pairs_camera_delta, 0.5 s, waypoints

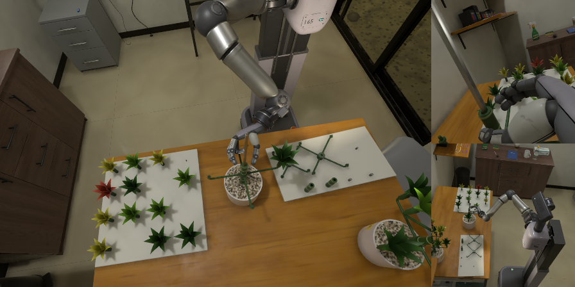R 80 49 610, -2 99 -11, -99 -1 10, 37, tips 13 15 104, 20 64 105, 5 64 105, -8 34 55. Base. Camera 807, -9 -47 -88

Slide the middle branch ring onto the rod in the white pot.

position x=+71 y=-68 z=+35 rotation rx=+5.7 ry=-1.7 rz=-3.8 grip=+5 thumb thumb_x=+0 thumb_y=-3 thumb_z=+0 index index_x=+0 index_y=+2 index_z=+0 middle middle_x=+0 middle_y=+2 middle_z=+0 ring ring_x=+0 ring_y=+0 ring_z=+0 | base forward=+0 left=+0 turn_left=+0.0
